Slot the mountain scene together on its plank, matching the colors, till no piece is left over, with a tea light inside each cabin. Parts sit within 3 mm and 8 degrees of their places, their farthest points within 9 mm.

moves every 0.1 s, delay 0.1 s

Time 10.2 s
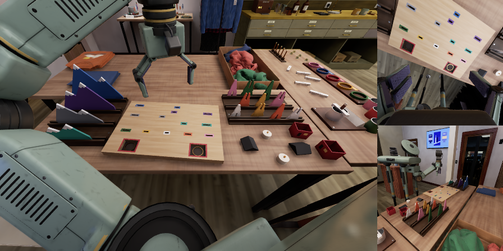C547 R485552335500600500592500540120e424532283

hold
B500501499
B502505496
B504510492
B506516488
B508521484
B509525481
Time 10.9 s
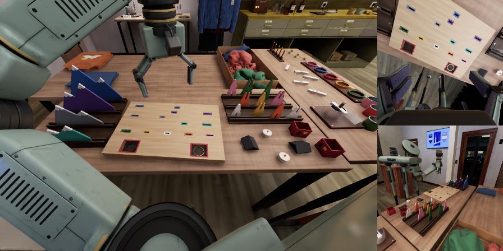C547 R485552335500600500592500540120e423532284

B511529478
B512532476
B513536473
B514538471
B516540469
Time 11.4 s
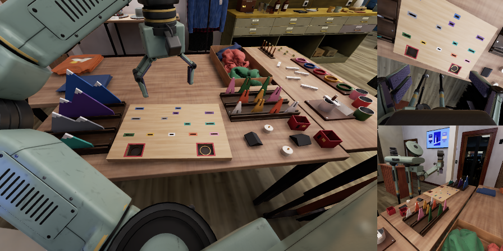C547 R485552335500600500592500540120e424532283

B516541468
B517543467
B516542467
B516541468
B516541468
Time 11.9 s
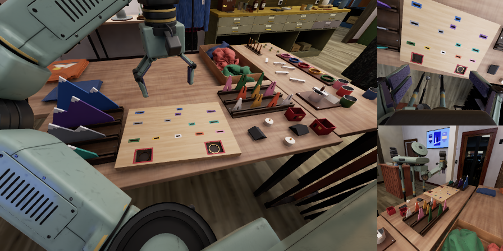C547 R485552335500600500592500540120e424532283

B515539470
B514537472
B513534474
B512530476
B510526479
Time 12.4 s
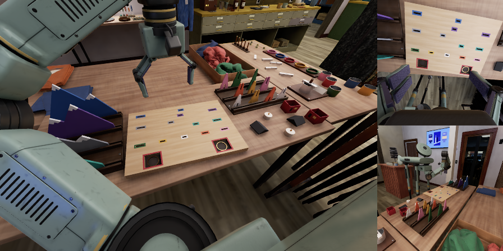C547 R485552335500600500592500540120e423532284

B508523482
B507519486
B505514490
B503508494
hold
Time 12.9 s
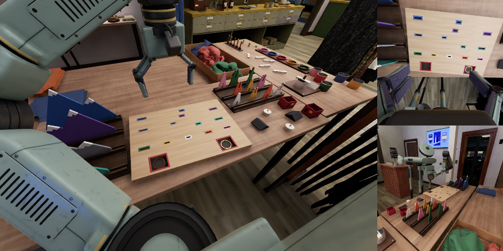C547 R485552335500600500592500540120e424532283

hold
hold
hold
hold
R495493497500497500460
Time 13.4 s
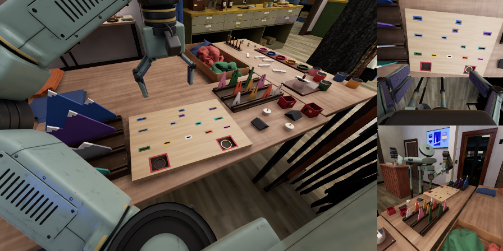C547 R485552335500600500592500540120e424532283

R488487492500492500460
R475490484500484500460
R464496477500476500460e484497457
R458501474500472500460e483499449
R456504472500471500460e484503447
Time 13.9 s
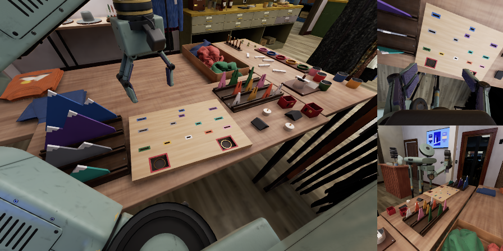C547 R473548327500600500577499563092e420531272

R456507472499471500460e487506448
R458509473499472500460
R458512473499472501460
R458515473500472501466
R457516473500472500500
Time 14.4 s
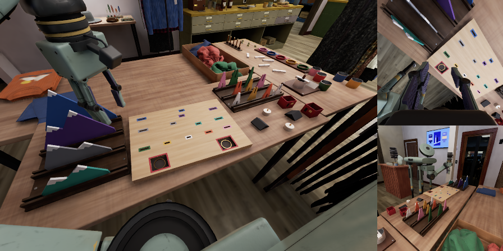C547 R450553312500600500534500594046e413534244

R457515473499472500500e502510454
R458515473499472500500e509503452
R459516474500472501500e512503454
R461519475500474501500e514502458
R465522478499477500500e513503465
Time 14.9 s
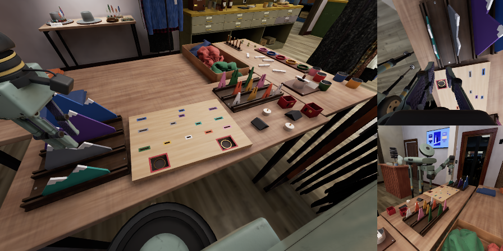C547 R427562298500600500482500598025e415539219

R475522484499483500500
R485519491500490501500
R493514496500495501500
R497509498
R499504500
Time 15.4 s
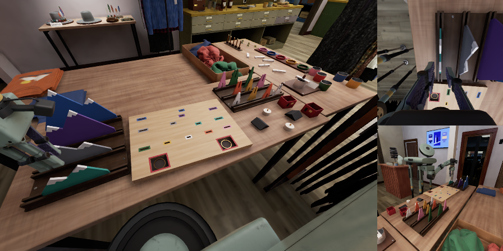C547 R417572291500600500460500592026e419543207

hold
R500500500
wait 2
R498509499
R495519498e500507494
R495527498e505501489
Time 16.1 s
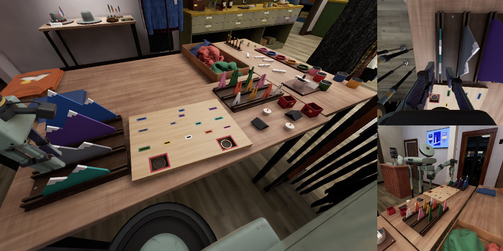C547 R417574291500600500460500592026e418544206

R498530499e506499489
R500532499e502506492
R500531500e498513494
R500528500
R500523500500500500474
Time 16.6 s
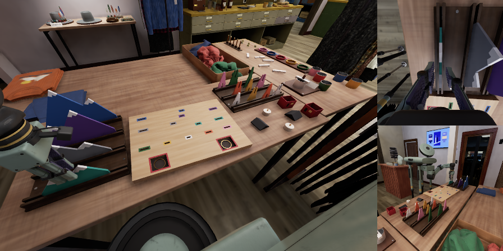C547 R416592290500600500460500592026e419549202

R500515500
R500509500
R500505500
hold
R500500500
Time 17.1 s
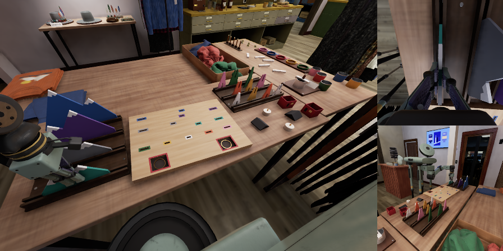C547 R416598290500600500460500592005e418551201

hold
R500498500
R500489500
R502480501
R511475507
